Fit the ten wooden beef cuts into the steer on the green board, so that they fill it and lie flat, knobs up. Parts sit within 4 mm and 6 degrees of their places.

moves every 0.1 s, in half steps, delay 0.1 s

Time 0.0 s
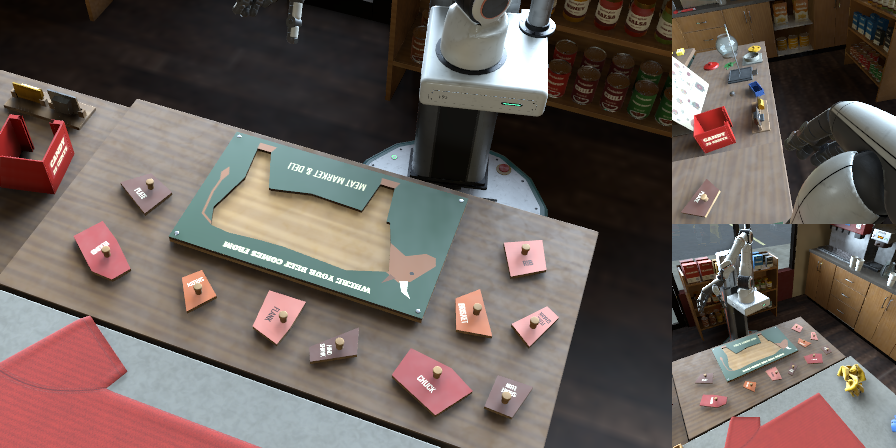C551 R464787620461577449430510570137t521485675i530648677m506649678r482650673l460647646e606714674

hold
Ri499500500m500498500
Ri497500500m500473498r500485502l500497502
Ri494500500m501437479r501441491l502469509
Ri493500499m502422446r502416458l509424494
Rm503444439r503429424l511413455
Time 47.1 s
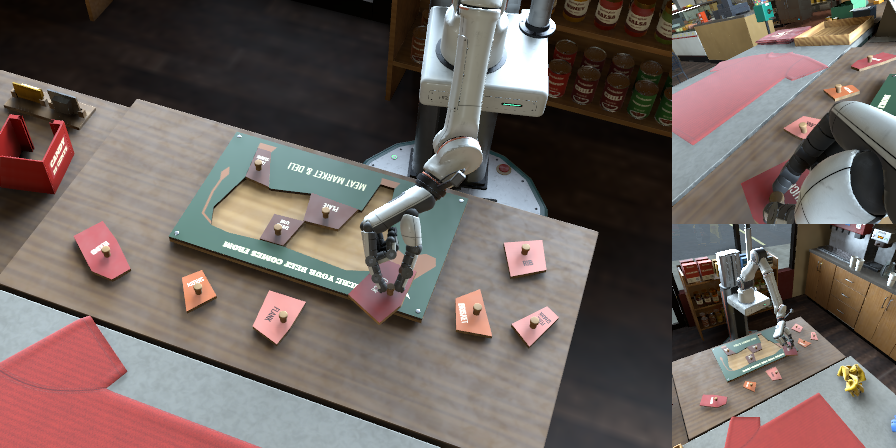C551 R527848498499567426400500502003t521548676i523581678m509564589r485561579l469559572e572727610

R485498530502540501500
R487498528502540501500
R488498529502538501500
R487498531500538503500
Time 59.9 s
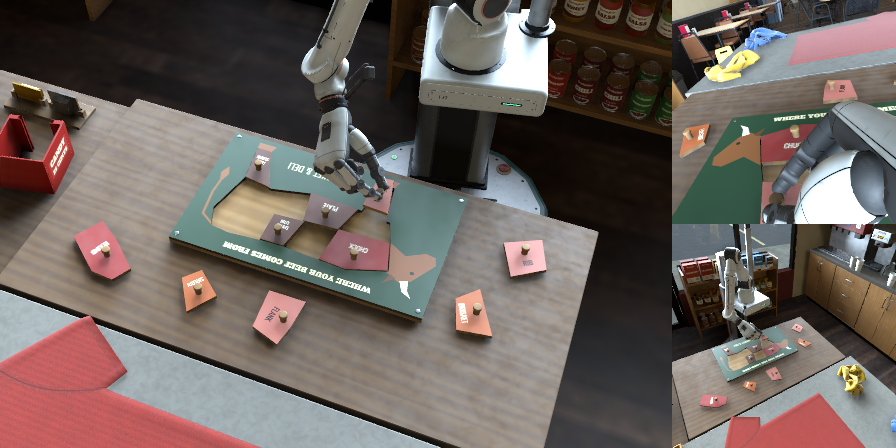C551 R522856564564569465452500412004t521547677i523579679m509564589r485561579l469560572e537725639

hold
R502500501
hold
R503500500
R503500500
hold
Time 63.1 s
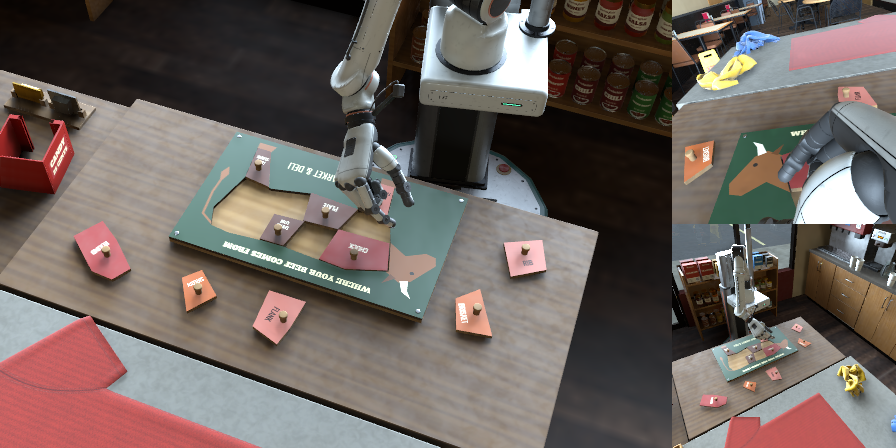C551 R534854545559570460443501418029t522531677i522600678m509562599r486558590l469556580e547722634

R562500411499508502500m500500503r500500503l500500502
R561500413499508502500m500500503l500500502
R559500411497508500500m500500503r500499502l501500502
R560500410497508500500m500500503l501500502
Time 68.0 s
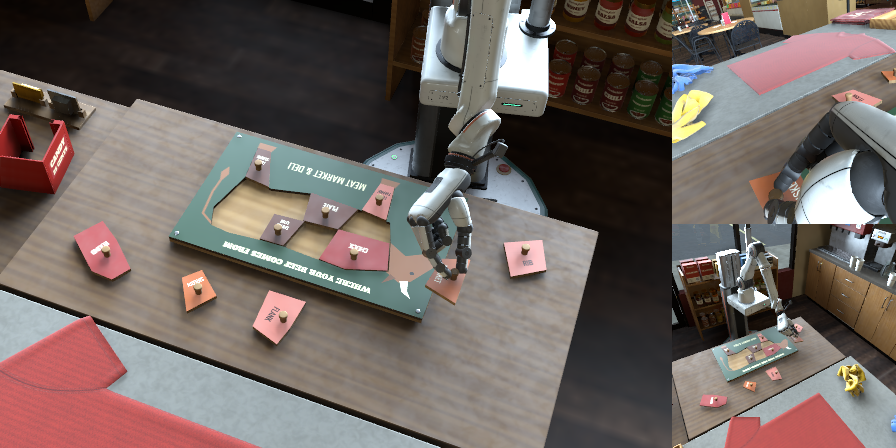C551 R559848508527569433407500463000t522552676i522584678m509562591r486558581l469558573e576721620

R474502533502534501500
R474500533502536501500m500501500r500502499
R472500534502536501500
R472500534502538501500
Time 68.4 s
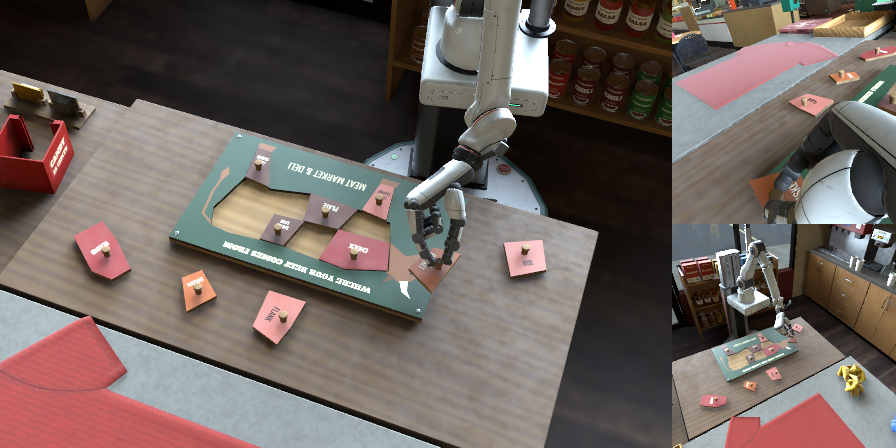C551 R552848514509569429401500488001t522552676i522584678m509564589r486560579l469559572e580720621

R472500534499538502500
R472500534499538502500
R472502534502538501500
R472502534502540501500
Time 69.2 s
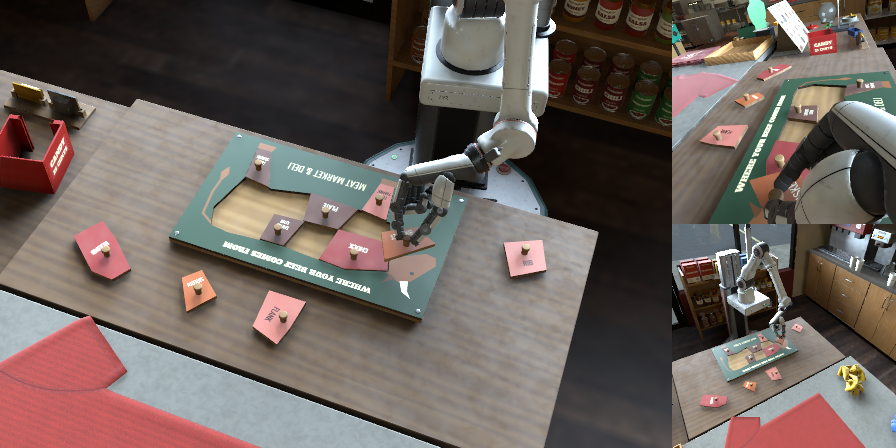C551 R538849528469570435410500543001t522552676i522584678m509564589r486561579l469559572e585722616

R470500530500538500500
R470500530500540500500
R470500530500540503500
R470502530500538503500
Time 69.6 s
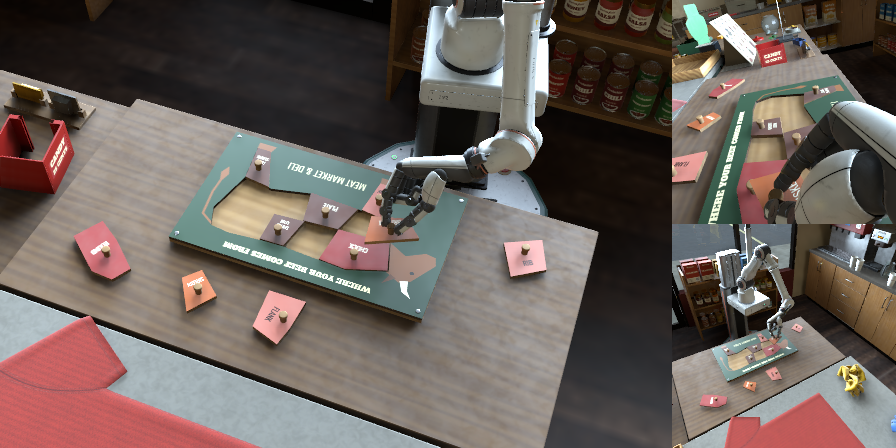C551 R531849535453570446425501566001t522552676i522584678m509564589r486561579l469559572e585725612

R469502531502538501500
R467506530500538500500
R470512527500538500500
R474522525502532501500
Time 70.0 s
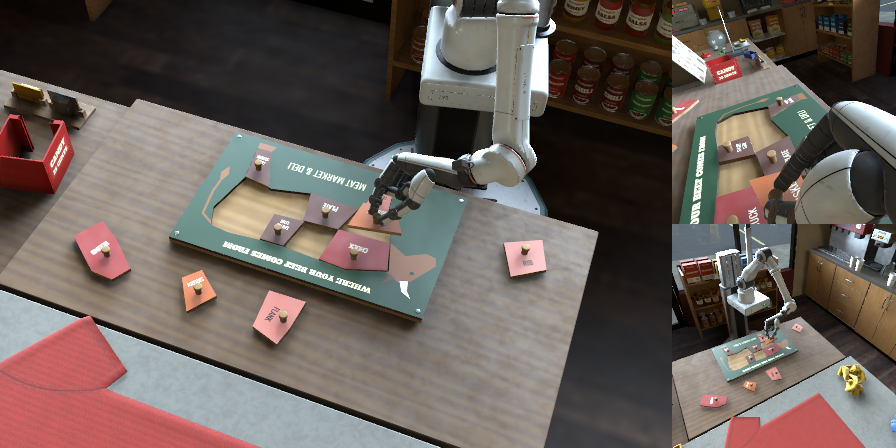C551 R524850542439570461447501585001t522552676i522584678m509564589r486561579l469559572e583729607

R482530519502524501500
R487528512500514500500
R492516506500506500500
R497504503
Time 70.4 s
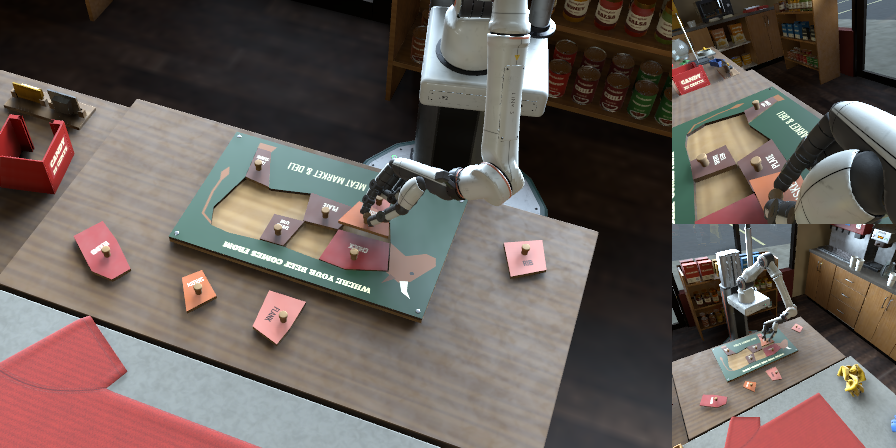C551 R520855546434570472460500592001t522552676i522584678m509564589r486561579l469559572e580735600

hold
hold
R505506504498494499500
R506514505498490496500
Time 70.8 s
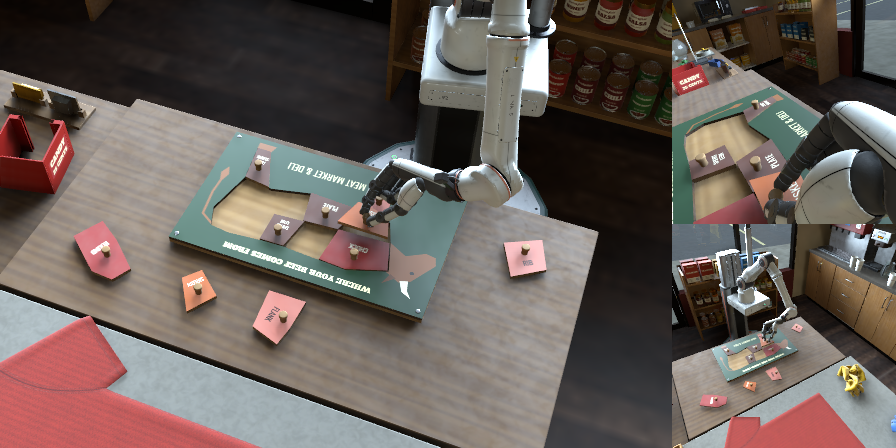C551 R520856546434570471460500592001t522552676i522584678m509564589r486561579l469559572e580736599

R506514505500492497500
R502510501
R499508502
R499506502
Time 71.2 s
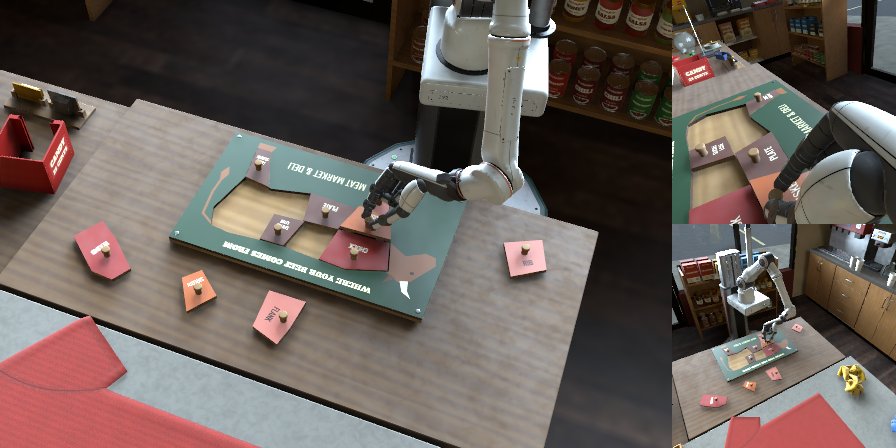C551 R521859546437570468456500590001t522552676i522584678m509564589r486561579l469559572e581735600

R499504502
R497502500
R494502500
R499504502
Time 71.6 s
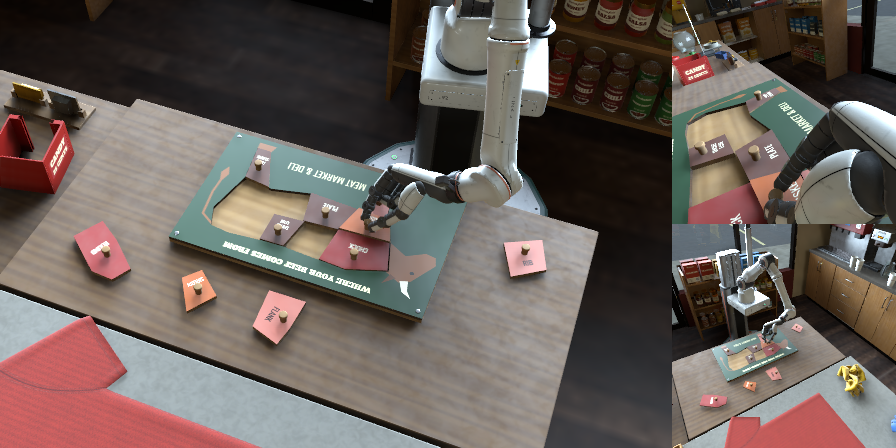C551 R520860546437570468456500590001t522552676i522584678m509564589r486561579l469559572e580736599

R502508501
R503508503
hold
hold
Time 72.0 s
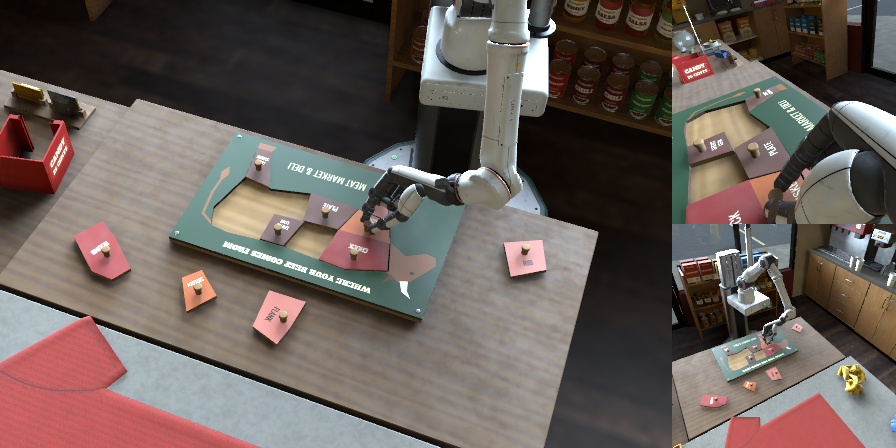C551 R521862546436570468456500590001t522552676i522584678m509564589r486561579l469559572e580737598

R500502503
hold
Rt501510497i502489497
R500500503t500503499i500496499
Rt500499500i500501500
R500498503t500499500i500501500
R500494503t500498500i500502500
R505474504t500498500i500502500
R515456504500498500500t500493500i499506500m500499502r500499502l500499502
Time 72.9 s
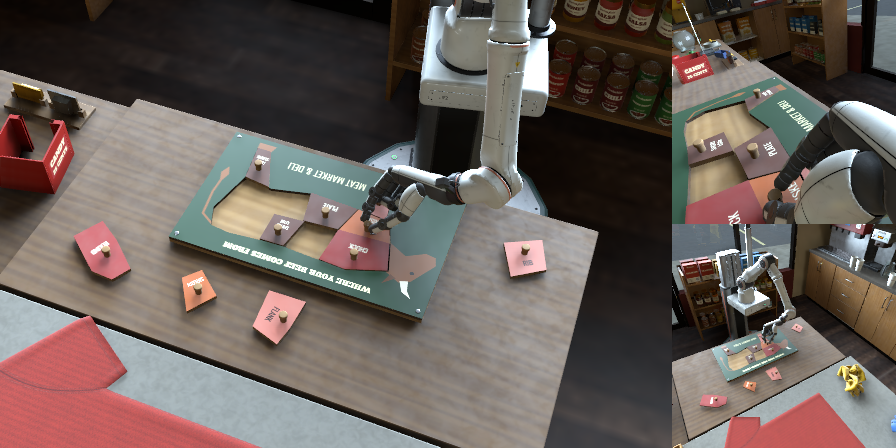C551 R521861546437571468456500590005t522549676i522586678m509564589r486561579l469559572e580737598

R544456503500492500500t499488500i499511500m500501505l501496504
R575468501500486500500t499486500i499512500m500500507r500497509l500499506
R597484500499482502500m500496508r500498506l501499504
R602496497499478502500t500494500m499498509r500496506l501499508
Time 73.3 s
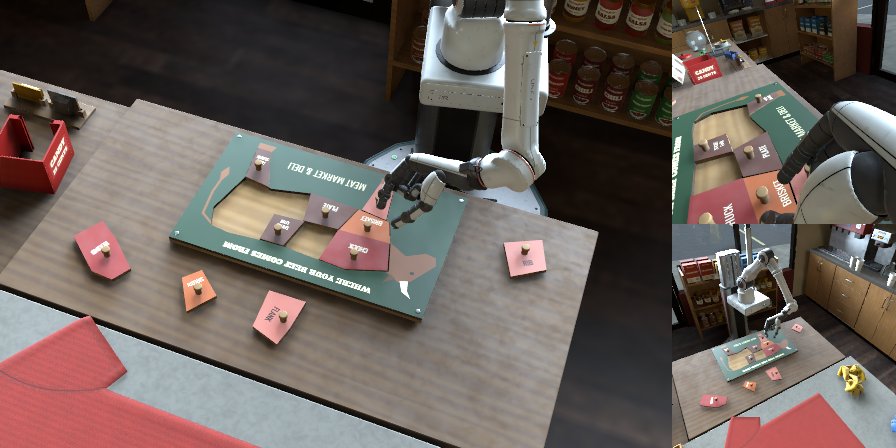C551 R533853546439571463449501586024t521537676i521598678m510564595r486558585l469557577e585731605

R603500498500478500500r500498505l501499506
R603500498500478500500m499502505l501499505
R605500497500476500500m500500503r500500503l500500502
R605500497500478500500m500500503r500501502
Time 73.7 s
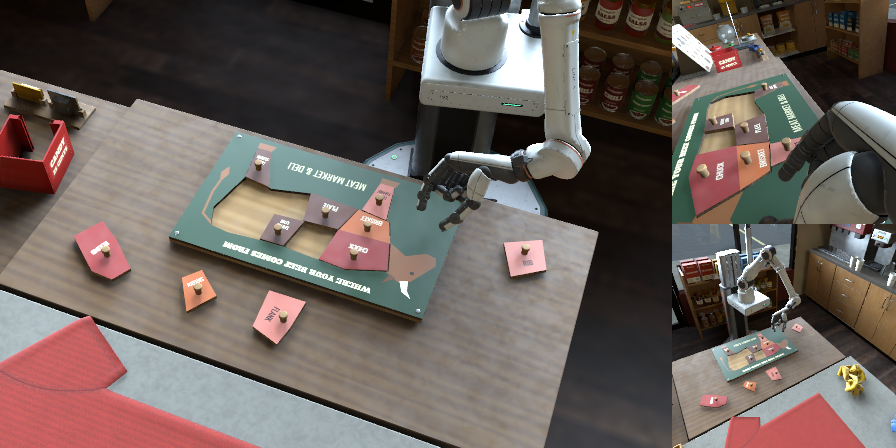C551 R557853545446570453435500576028t521533676i521601678m509562603r486556591l470555583e597729609

R603500498500478500500r500501502l500500501
R602500497500476500500
R602500497498476499500
R603500495498478499500
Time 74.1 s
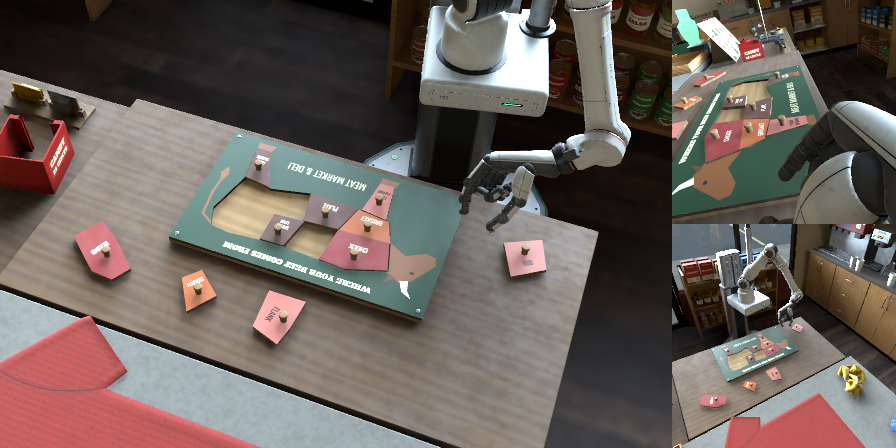C551 R580853543454569445423500564028t521533676i521601678m509562605r486557593l469555585e607729612

R600504496501478498500
R592508496501480498500
R575516498498482499500
R554522498498486499500
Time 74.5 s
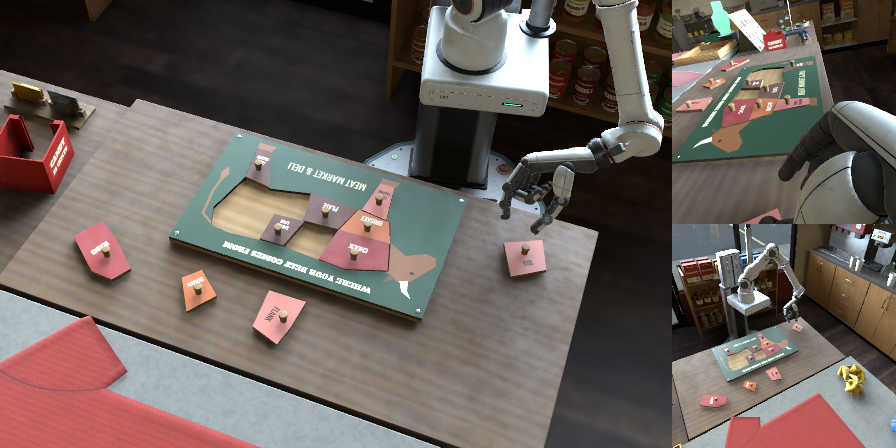C551 R602854542462569439415499552028t521533676i521601678m509562605r486557593l469555585e617731616

R527518499
R508510499
hold
hold
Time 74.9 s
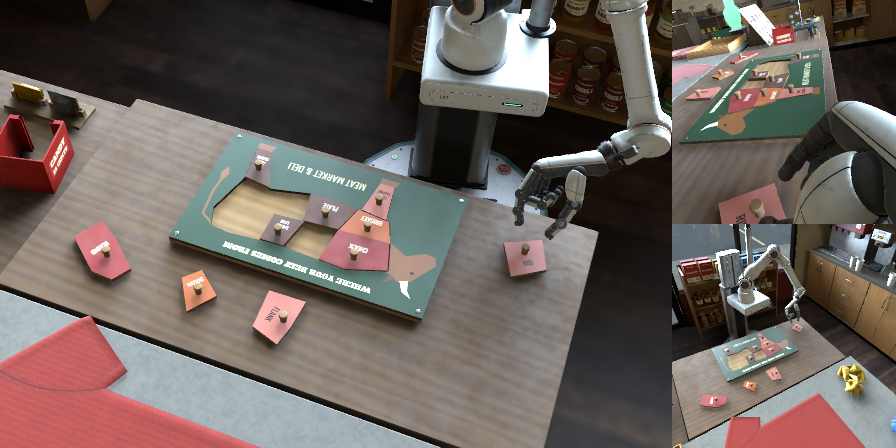C551 R607858542465569437412500548028t521533676i521601678m509562605r486557593l469555585e622734615

hold
R489506485t500504500i500494500
R482514472
R479522469t500504500i500494500
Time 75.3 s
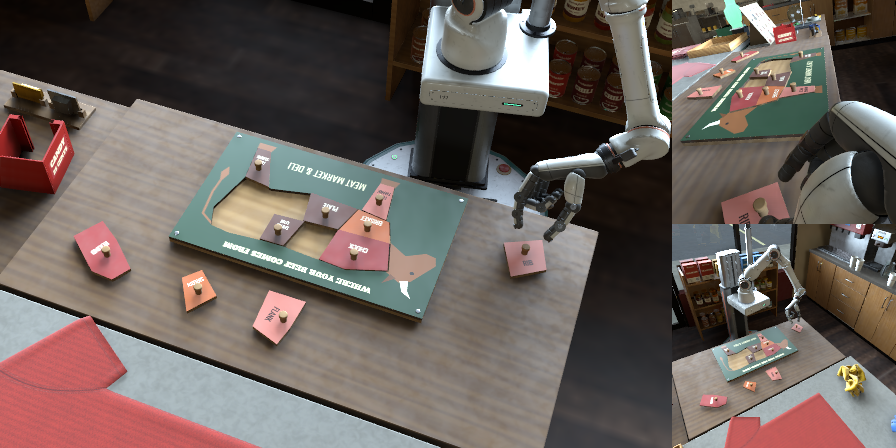C551 R606859540465569437412500548025t521534676i522598678m509562605r486557593l469555585e621735615

R481522473t500504500i500494500
R486520483i500494500
R492516491t500503500i500494500
Rt500504500i500493500
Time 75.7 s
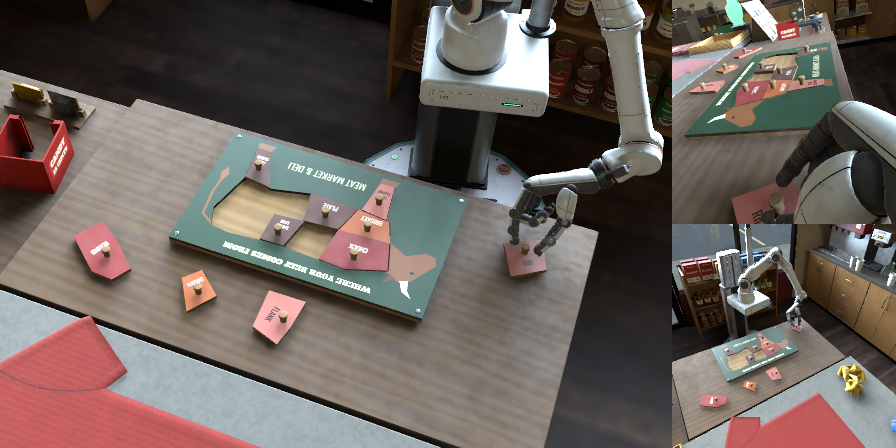C551 R603864534465569437412500548017t521539676i522591679m509562605r486557593l469555585e621739609

R499500502t500504500i500493500
Rt500504500i501493500
Rt500504500i501493499
Rt500504500i501493499
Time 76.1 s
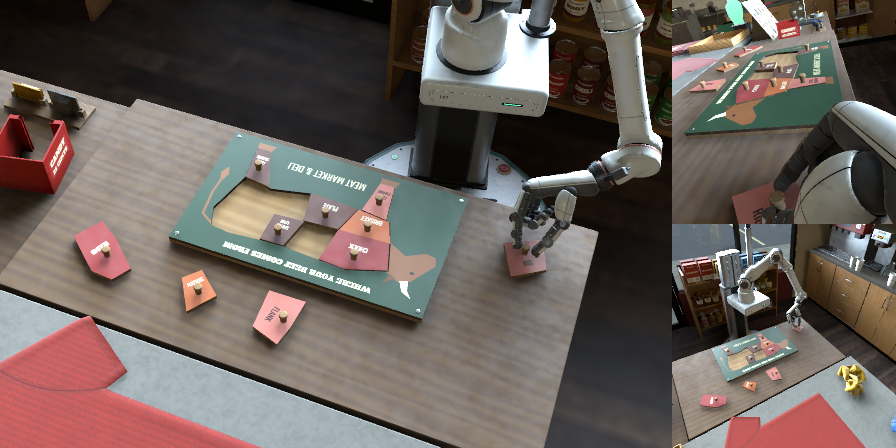C551 R603864534465569437412500548008t522543676i523583679m509562606r486557593l469555585e621740609

Rt500504500i501494500
Rt500503499i500497499
Rt500508498i501492497m500500496r500501497l501501497
R499496502t501514496i502487495r500500496l501501496
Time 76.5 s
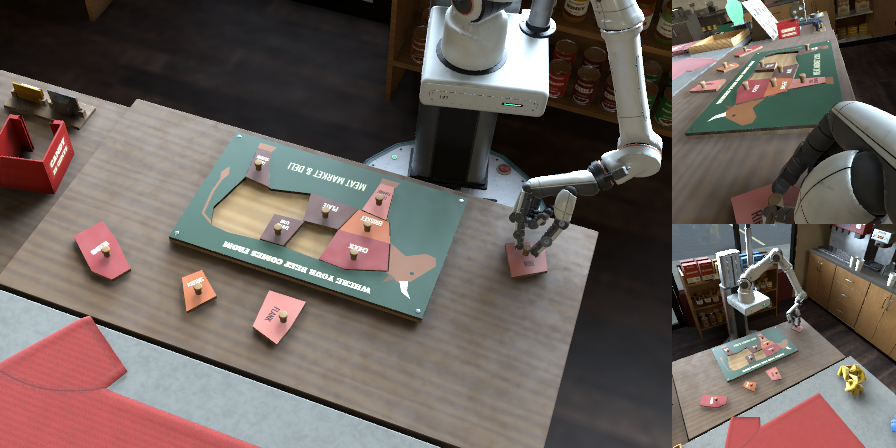C551 R603864534465569437412500548005t522545677i523580679m509562605r486557593l470555585e621740609

R499480502t501515496i502486495m500500495r500500496
R499460502t501516496i502485495m500500495r500500496l501501496
R499444502r500500496
R499440502m500500496r500501496l501501497
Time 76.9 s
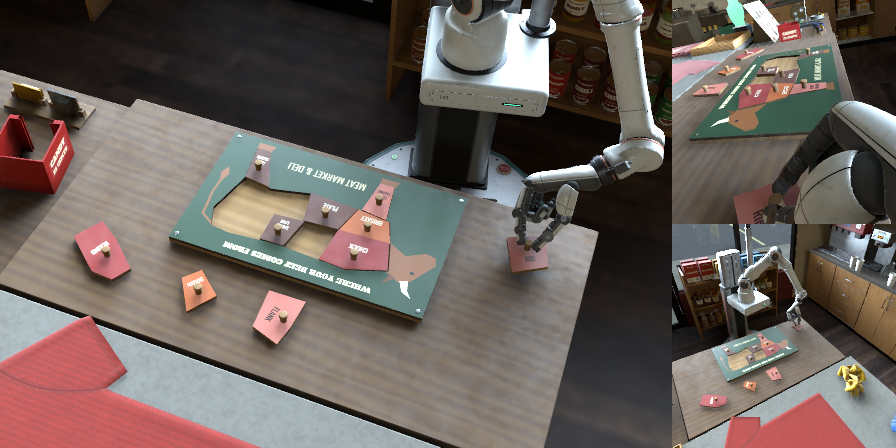C551 R603859534465569437412500548004t521546677i523579678m509562599r486557588l470557579e620737611

R499450502m500500496r499501496l500501497
R499464502
R498480499m500500496r499501496l500501497
Rm500500496l500501497
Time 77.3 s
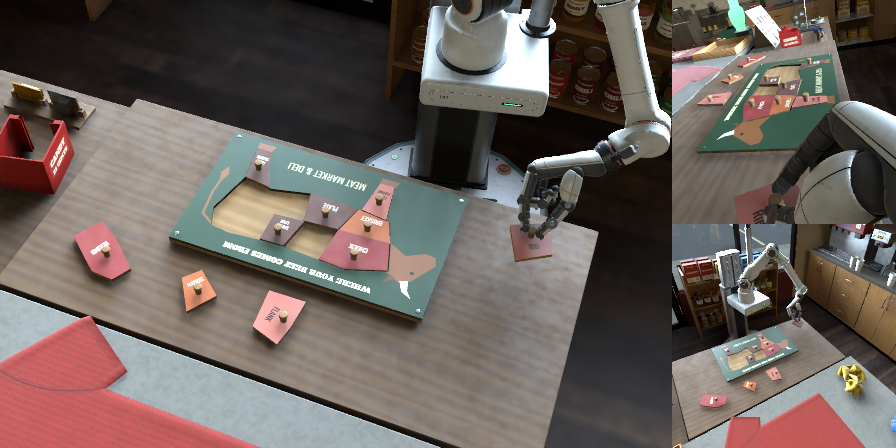C551 R603849534466569437412500548004t521546677i523579678m509563595r486558584l470558576e616731616

hold
Rm500501496r500502498l500501498
hold
B499495500
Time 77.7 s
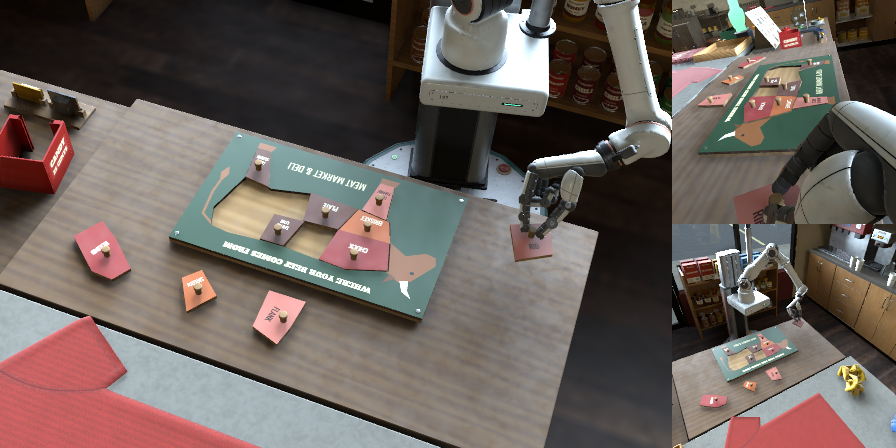C551 R603849534465569437412500548004t521546677i523579678m509563590r486559580l469560573e616731616

Rr499502499 B497486500
R496498505 B494475500
B492465500
B490456500
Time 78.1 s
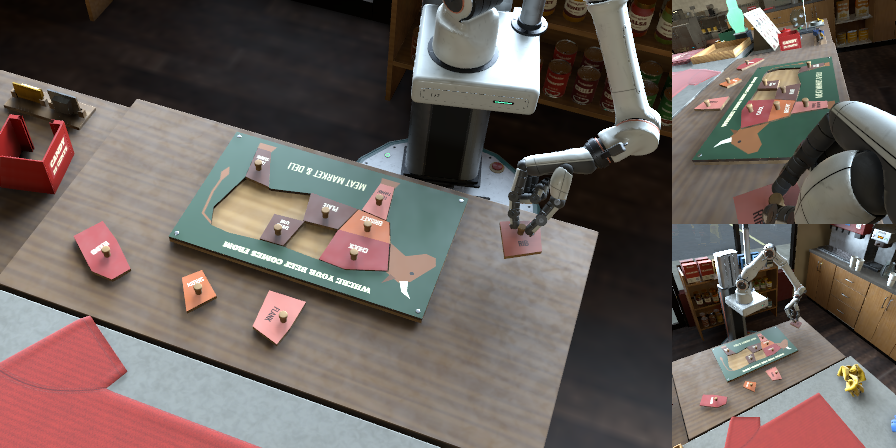C551 R596849537465569437412500548004t521546677i523579678m509564589r485561579l469560572e611731618

B488450500
B487444500
B486439501
B485436501
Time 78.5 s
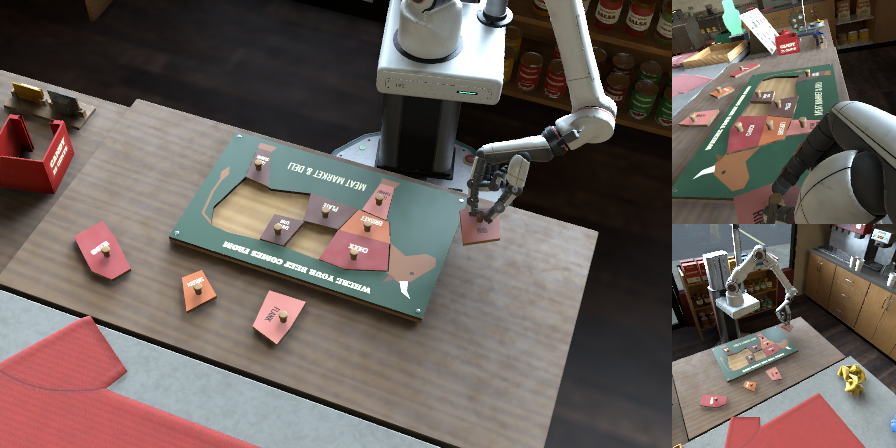C551 R574849545465569437412500548004t521546677i523579678m509564589r485561579l469560572e590731626

B484434500
B485435500
B486437500
B486441500
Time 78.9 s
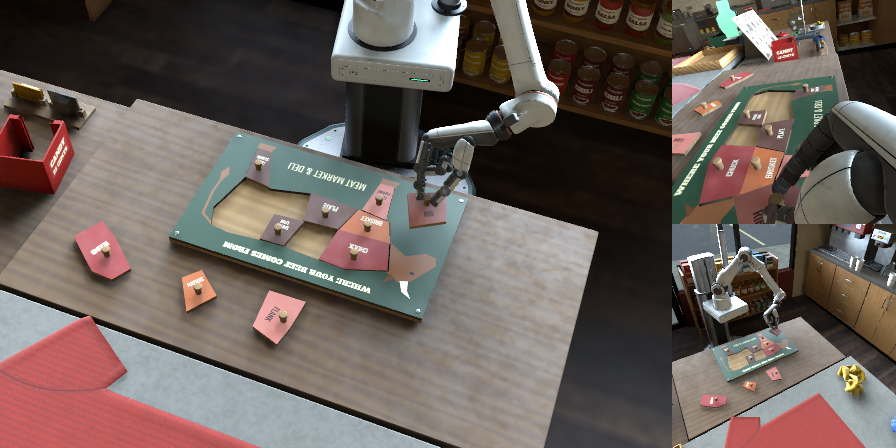C551 R547849556465569437412500548004t521546677i523579678m509564589r485561579l469560572e563731637

B487446500
R499498502 B489453500
B491461500
B493470500
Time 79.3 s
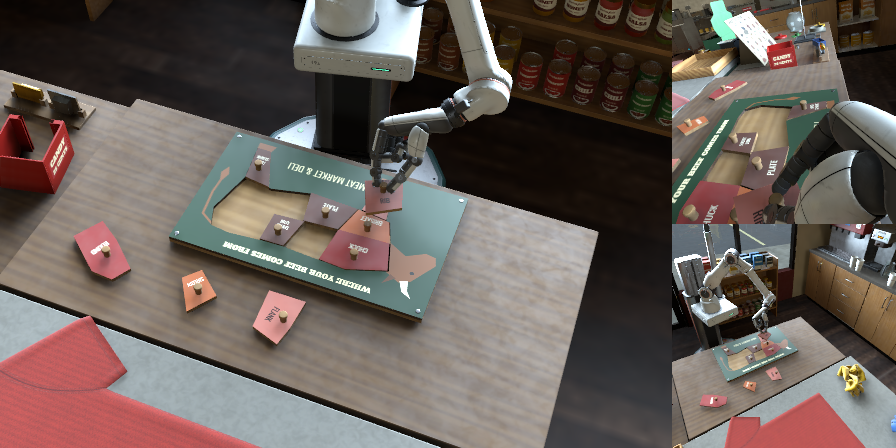C551 R525849565466569437412500548004t521546677i523579678m509564589r485561579l469560572e540731646

B495479500
Rt502516495 B498489500
hold
hold
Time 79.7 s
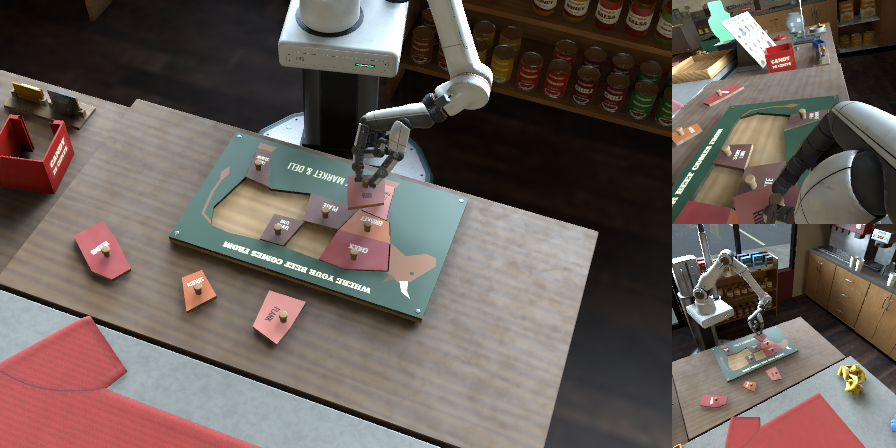C551 R518849567466569436412500548004t521546677i523579678m509564589r485561579l469560572e531731649

hold
hold
hold
R493498499500492500500
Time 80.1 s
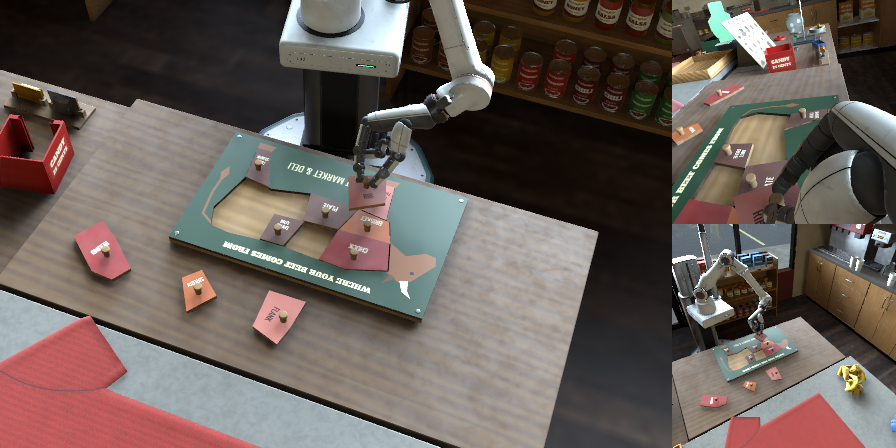C551 R518849567465569437412500548004t521546676i523579678m509564589r485561579l469560572e531731649

R488498495500482500500
R482496493500474500500
R478496492500468500500
R477496491498466499500
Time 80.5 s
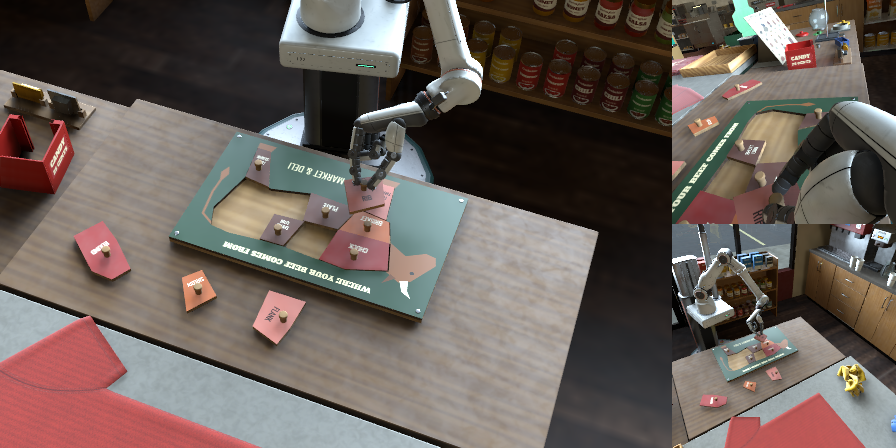C551 R516849565475569432406500534004t521546676i523579678m509564589r485561579l469560572e529728651

R478498489498464499500
R478498489501462498500
R476496488501462498500
R476496488500464500500
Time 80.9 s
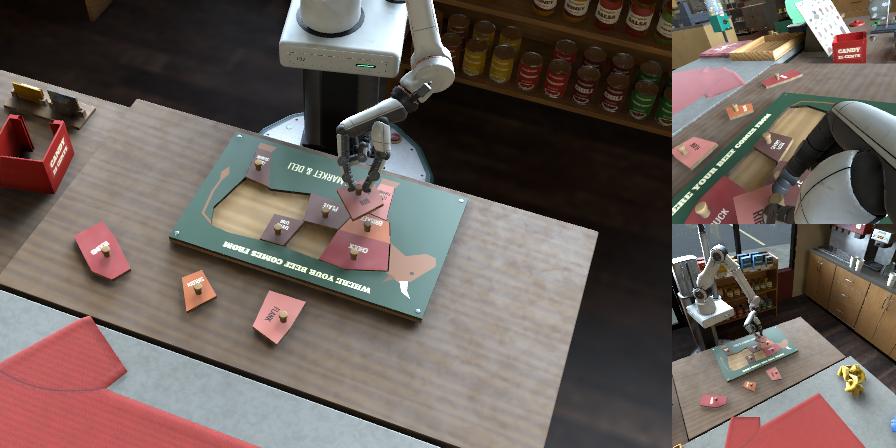C551 R513849562495569428400500507004t521546676i523579678m509564589r485561579l469560572e522723656

R476498488500464500500
R478498489498466499500
R478496489498468499500
R481496489500470500500
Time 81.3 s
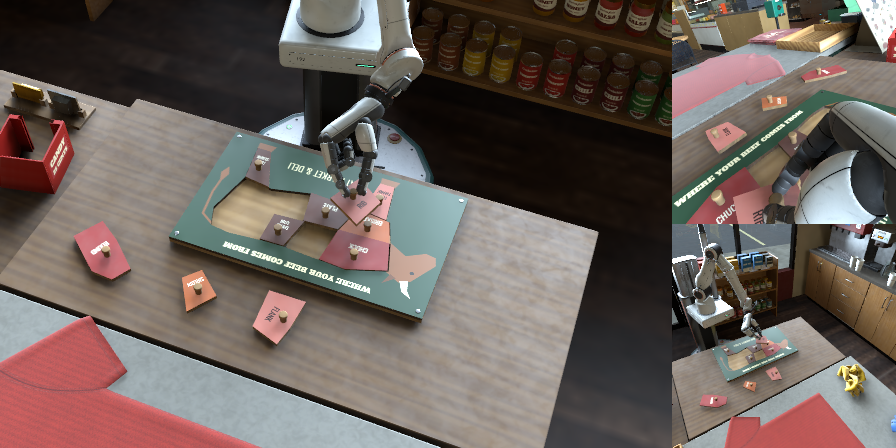C551 R509849559514569429402500481004t521546676i523579678m509564589r485561579l469560572e513719659

R481496489500472500500
R482498490498474499500
R482498490498474499500
R484496491500474500500
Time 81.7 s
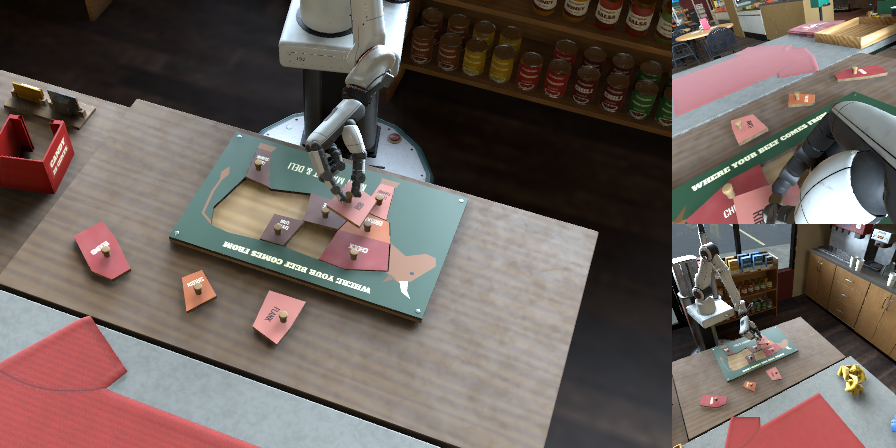C551 R507849556528569434408500461004t521546676i523579678m509564589r485561579l469560572e506717661

R484496491500476500500
R485498490498476499500
R486498488498476499500
R485498490501478498500
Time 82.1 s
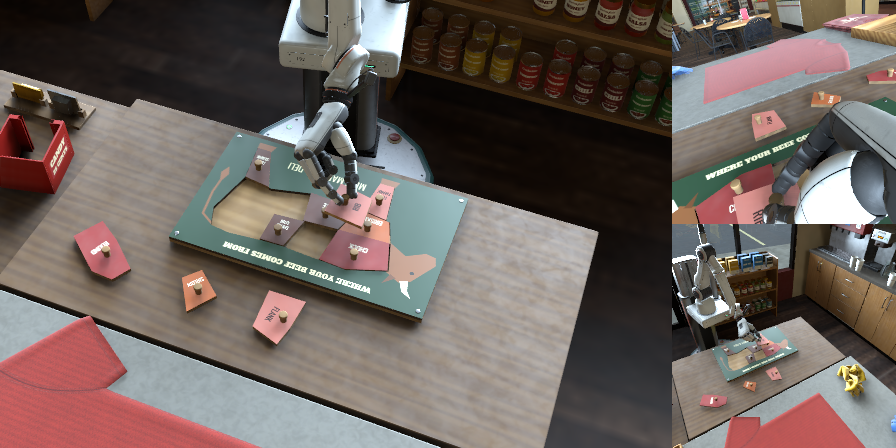C551 R504849554540569440417500444004t521546676i523579678m509564589r485561579l469560572e500717660

R483496489500478500500
R485496490498478499500
R486498488498476499500
R486496488498476499500
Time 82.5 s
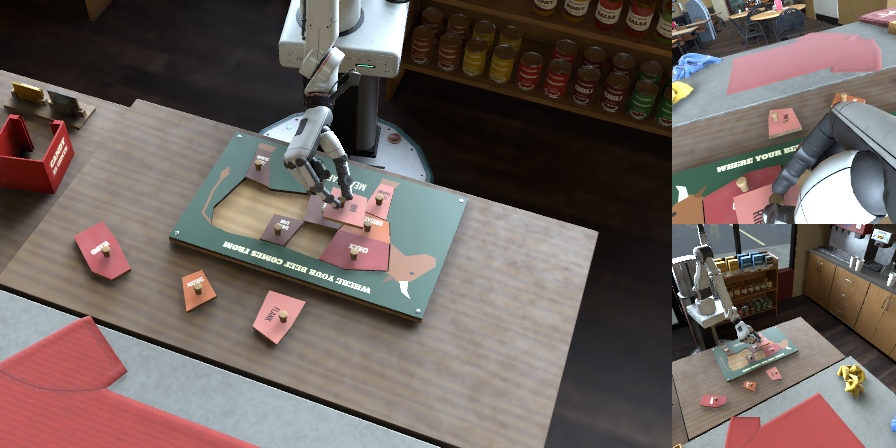C551 R502849552550569448428500431004t521546676i523579678m509564589r485561579l469560572e495717659

R486496488500478500500
R485498490500476500500
R486496488498476499500
R485496487500474497500
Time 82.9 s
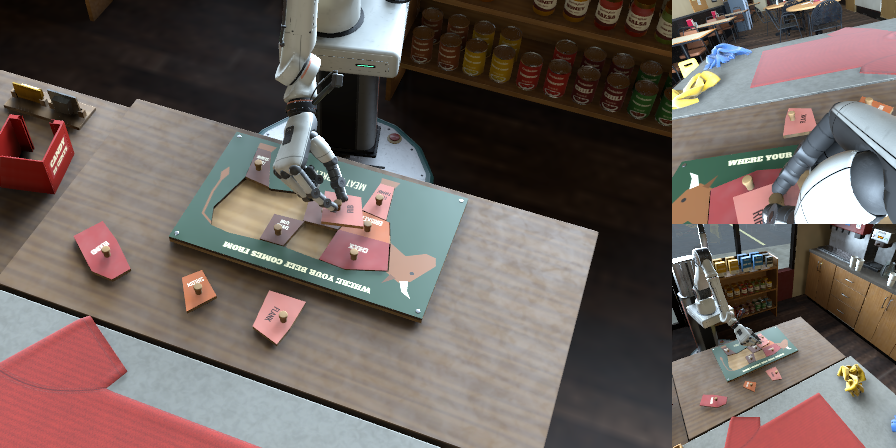C551 R499849550558569458442500419004t521546676i523579678m509564589r485561579l469560572e489719656

R486498486500472500500t503515496
R486498486500470500500
R486496486498470499500
R483496483498468499500
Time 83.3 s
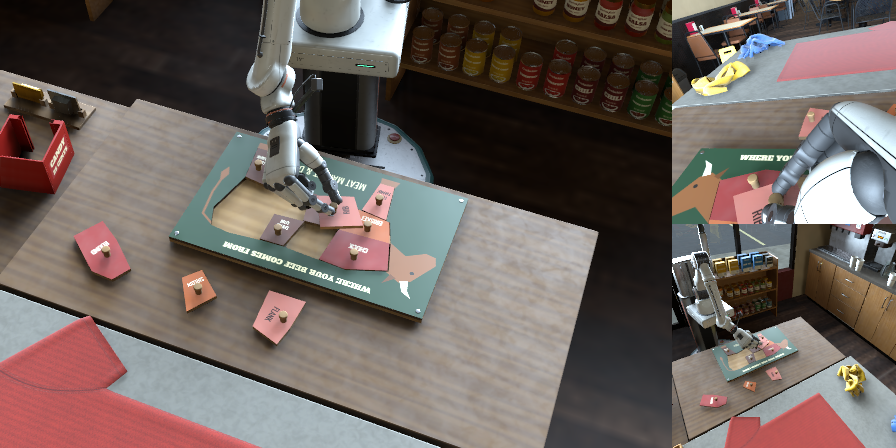C551 R497849547566569471460500408004t522546677i523579678m509564589r485561579l469560572e483722652

R481498482500464500500
R481498482500462500500
R483498483498462499500
R483498483498464499500
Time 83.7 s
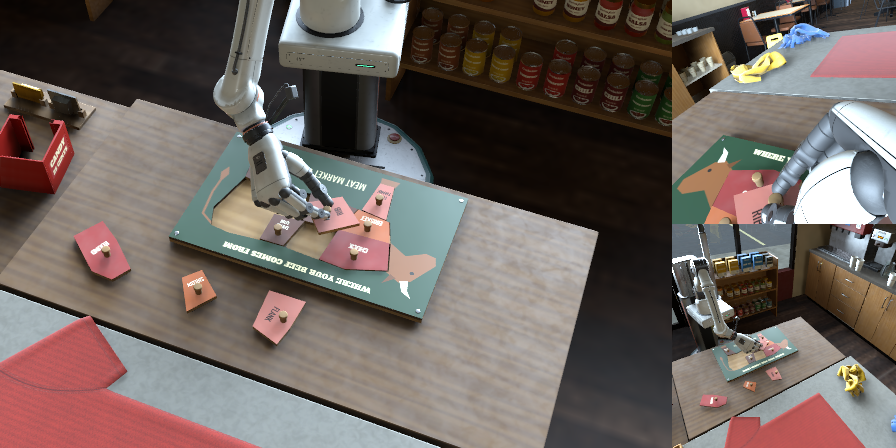C551 R493849543571569490486500401004t523546677i523579678m509564589r485561579l469560572e475728645

R483498480500464500500
R483496480500464500500
R486498480498462499500
R487500481498464499500
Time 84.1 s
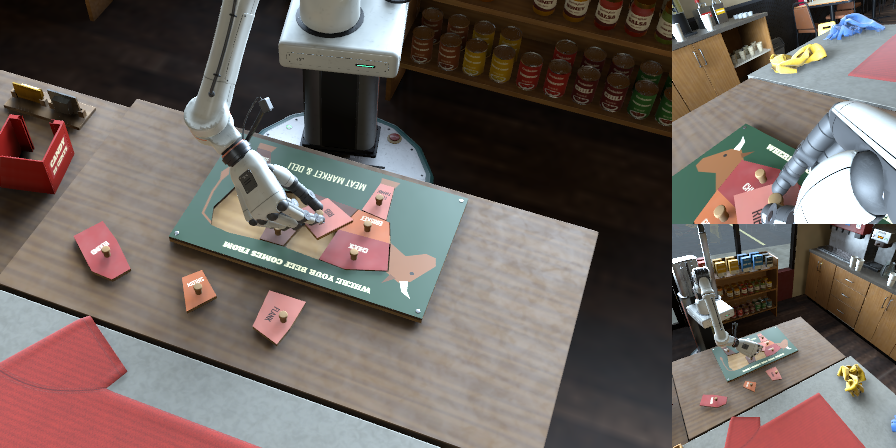C551 R490849540571569510514500401004t523546677i523579678m509564589r485561579l469560572e469738636

R486502480498464499500
R486506483498466499500
R487514484500468500500
R492524488500476500500
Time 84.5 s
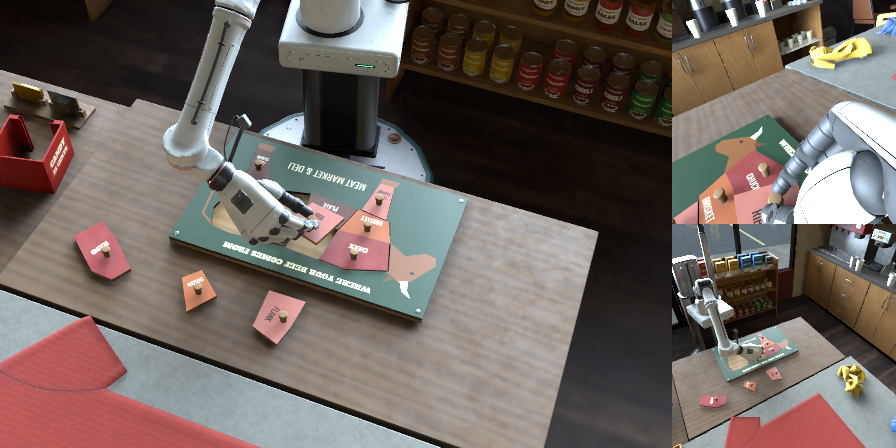C551 R486850537566569529541500409004t523546677i523579678m509564589r485561579l469560572e464753627

R495530493498484499500
R500522497498492499500
R500508500
R500500500500500500500t501516495
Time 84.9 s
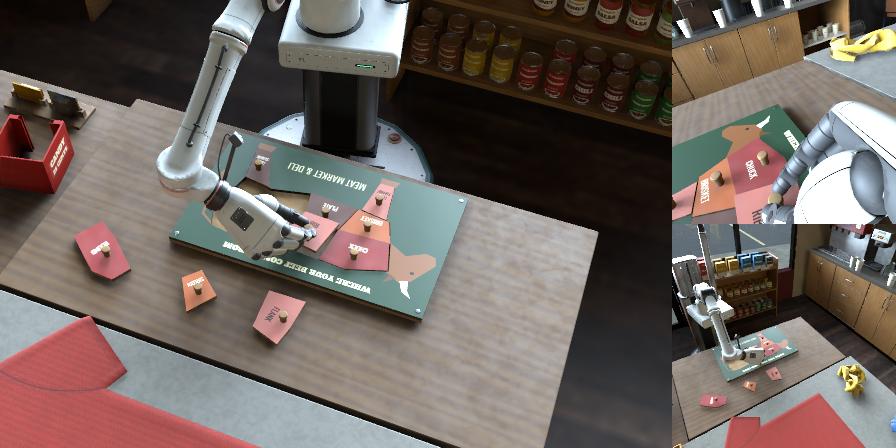C551 R485855535562569536551500414004t523546677i523579678m509564589r485561579l469560572e462765621

hold
hold
hold
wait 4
R504506498498492496500
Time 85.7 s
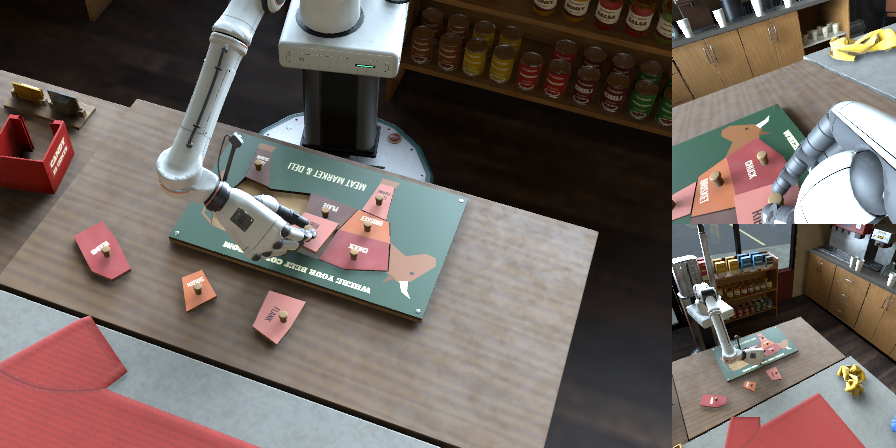C551 R485855535562569536550500414004t522546676i523579678m509564589r485561579l469560572e462765621

R505514494497484495500
R504518495498488496500
R500510500
R500506503498500499500
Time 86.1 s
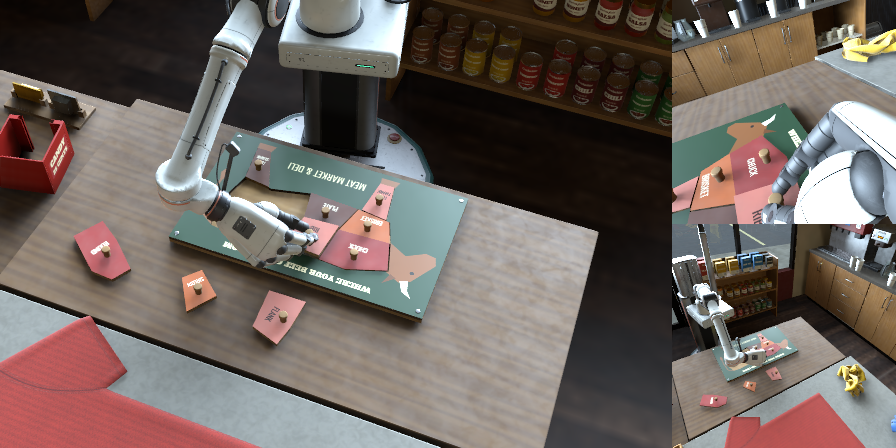C551 R486858534561568540557498418004t522546676i523579678m509564589r485561579l469560572e462773618

R500504503
R499504504
R495502506
R496504505
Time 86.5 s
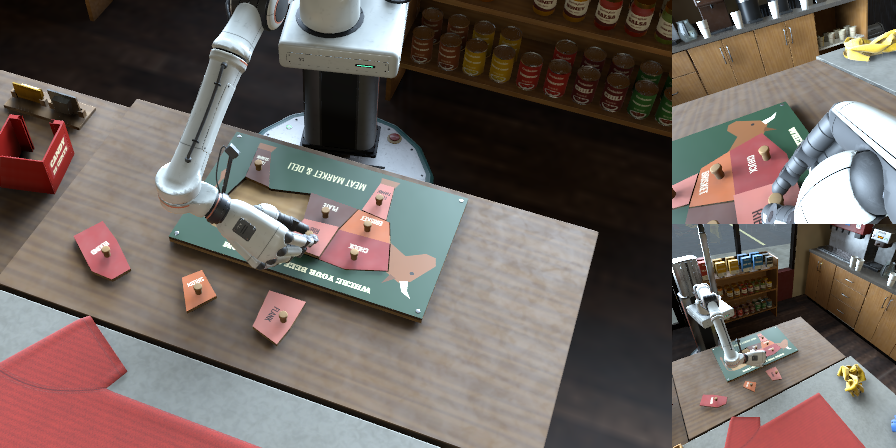C551 R486859534561568540557497418004t522546676i523579678m509564589r485561579l469560572e461774618

R500506503
R502508501
R503508500
Rt500515496
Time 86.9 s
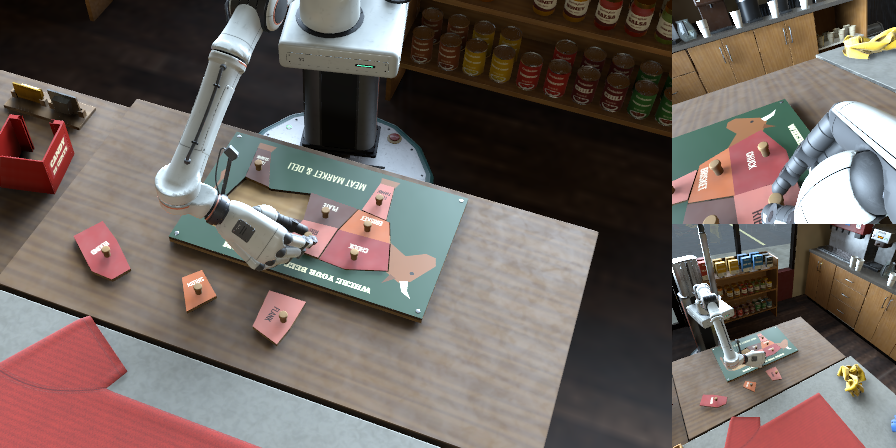C551 R485861535561568540557497418004t522546676i523579678m509564589r485561579l469560572e461775618

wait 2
Rt500508498i501493498
R502498501t500501500i500501500
R502496501t500499500
R500492503t500499500i500502500
R496474499t500498500i500502500
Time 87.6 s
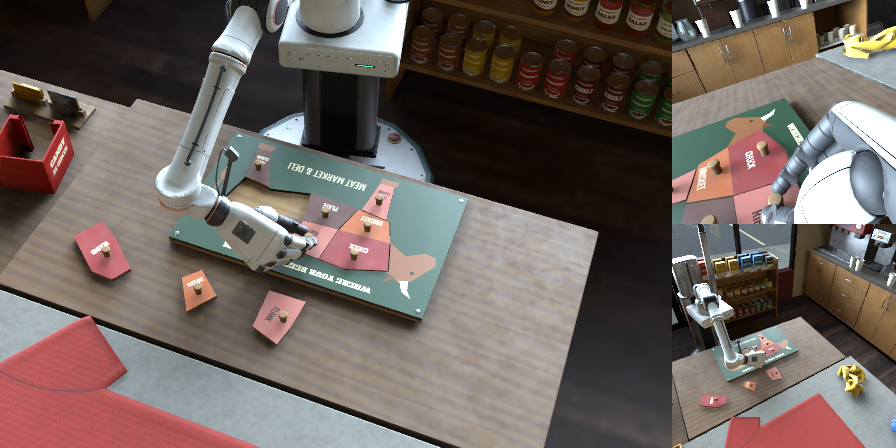C551 R485861534561568540557497418006t522545677i523580679m509564589r485561579l469560572e461775618

R484456494500502500500t500498500i499503500
R456456484500514500500t500492500i498512500m500499506r500498505l501497503
R428470476502526501500t500488500i499516500l500498504
R411484472502532501500t499489500i499516500m500498511r500497510l501497508
